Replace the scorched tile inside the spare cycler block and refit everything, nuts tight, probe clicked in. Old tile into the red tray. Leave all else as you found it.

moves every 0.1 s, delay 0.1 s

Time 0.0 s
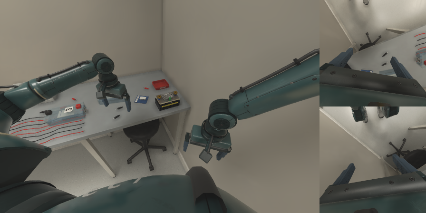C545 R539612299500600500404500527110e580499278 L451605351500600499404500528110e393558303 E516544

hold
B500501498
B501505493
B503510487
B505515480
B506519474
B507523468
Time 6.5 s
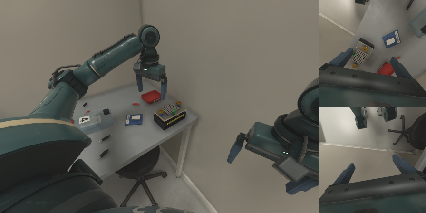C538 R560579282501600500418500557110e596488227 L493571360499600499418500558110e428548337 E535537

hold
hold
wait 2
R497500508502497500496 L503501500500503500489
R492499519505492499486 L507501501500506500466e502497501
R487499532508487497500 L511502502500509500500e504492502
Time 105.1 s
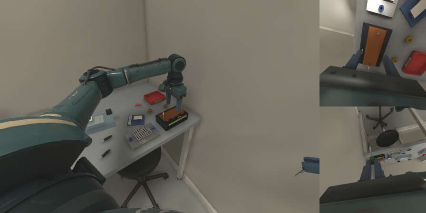C538 R584569285458571556419499441010e624533181 L517595370500600500442500582063e447548342 E536537

L499518500
L500519500
L500517500500499500500
L500512500
L500506500
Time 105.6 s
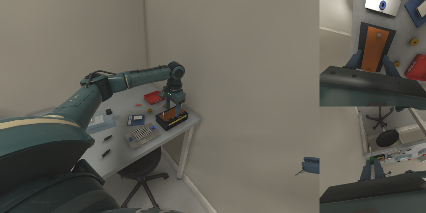C538 R584569285458571556419499441010e624533181 L517603369500600500442500581063e447552342 E536537

hold
L500500500
L500500500500500500477
hold
hold
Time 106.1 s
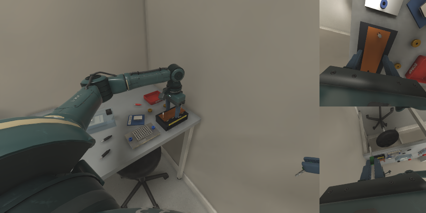C538 R584569285458571556419499441010e625533181 L517605370500600500441500581056e447552342 E536537

hold
hold
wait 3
L500492500
L500483500
L500476500500500499500e499486501
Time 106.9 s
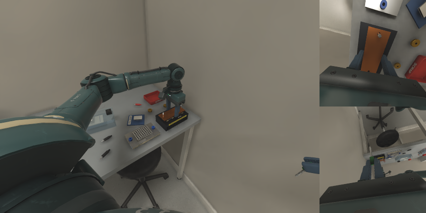C538 R584569285458571556419499441010e624533181 L517603369499600500441500581051e447552341 E536537

L499474500e499485501
L496472497e496489500
L491475492
L479482483
L467491474
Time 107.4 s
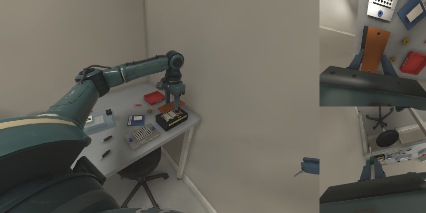C538 R584570285458571556419499441010e624533181 L514590367500600500441500581051e444547342 E536537

L461496469
L458499466
L457502465
L458506465
L464516470499501501500
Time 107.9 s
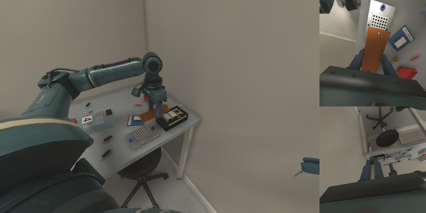C538 R584570285458571556419499441010e625533181 L493590350501600500441500581051e422547334 E536537

L471526476
L480535484
L489537491500500500500
L496529496
L499520499
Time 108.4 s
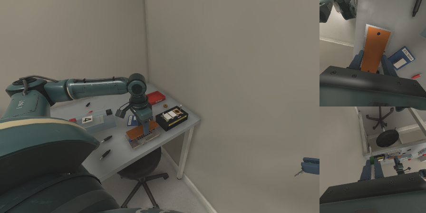C538 R584570285458571556419499441010e625533181 L481605341500600500442500582051e408548325 E536537

L500513500
L500510500
L500505500
hold
hold
L500501500500500500510
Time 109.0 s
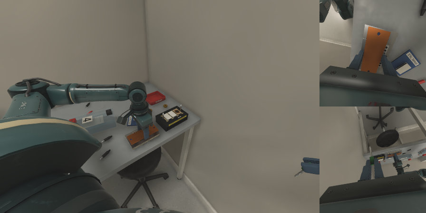C538 R584570285458571556419499441010e625533181 L481611341500600500442500582051e407550325 E536537

hold
hold
hold
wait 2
L499493500
L500482501
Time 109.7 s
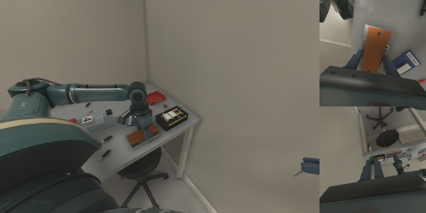C538 R584570285458571556419499441010e625533181 L481611341500600500442500581061e407550325 E536537

L504468503e504491504
L509460507500500500497
L519461515
L529470522499500500497
L537482529
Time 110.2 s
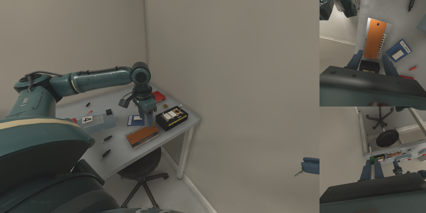C538 R584570285458571556419499441010e625533181 L487593346500600500442500581058e412546328 E536537

L540492532
L541498533
L542500533501500499496
L542501533e545498513
L541502533e546497510
